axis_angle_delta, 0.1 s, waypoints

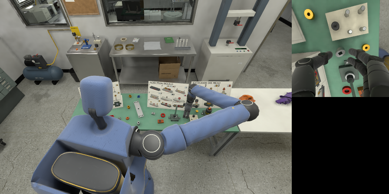R 673 -463 842, 0 0 -100, -100 6 0, 46, tips 0 -35 177, 15 33 178, -15 33 178. Base. Camera -201 -302 2012, 64 19 -74, 25 -97 -3

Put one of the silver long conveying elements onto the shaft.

position: 0.1 0.2 -1.9; rotation: 0.89 0.11 -0.44 0.2; gripper: 4.5; thumb: 0.0 0.0 0.0; index: 0.0 0.0 0.0; middle: 0.0 0.0 0.0
base: 0.0 0.0 0.0
